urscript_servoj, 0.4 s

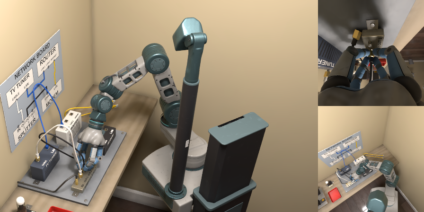R joints 4 -73 14 122 -31 19 -85, 215 423 64, -34 48 -81, -91 5 41, 15, tips 0 -17 158, 19 0 158, 0 17 158, -16 0 158. Torso joints 552. Base. Camera -910 912 1312, 64 -47 -61, -55 -83 7
servoj([0.0682, -1.2730, 0.2503, 2.1212, -0.5440, 0.3378, -1.4829])
rq_move(231)
set_thumb([0.000, -0.017, 0.158])
set_index([0.019, 0.000, 0.158])
set_middle([0.000, 0.017, 0.158])
set_ring([-0.016, 0.000, 0.158])
set_torso([0.552])
set_base([0.000, 0.000, 0.0000])

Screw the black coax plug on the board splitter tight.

servoj([-0.0246, -1.5049, 0.0552, 2.3509, -0.0956, 0.1243, -0.9133])
rq_move(255)
set_thumb([0.000, 0.000, 0.148])
set_index([-0.009, 0.000, 0.141])
set_middle([0.000, -0.007, 0.142])
set_ring([0.007, 0.000, 0.143])
set_base([0.000, 0.000, 0.0001])
